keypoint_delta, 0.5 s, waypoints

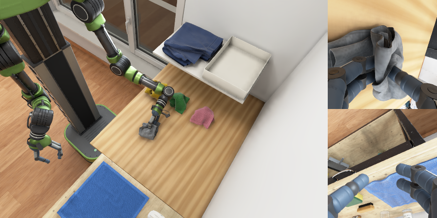R -485 1010 318, 24 91 -34, 86 -4 51, 37, tips 0 -27 146, 12 27 146, -12 27 146. L -23 1190 590, -34 72 -60, -37 -69 -63, 6, tips 0 12 145, 12 -11 147, -12 -10 147. Base. Camera 1241, 4 85 52, 100 -5 0

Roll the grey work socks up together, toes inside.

R500500500t500500500i500500500m500500500 L487475478518544533561555606t500519500i500482500m500481500 B500500500
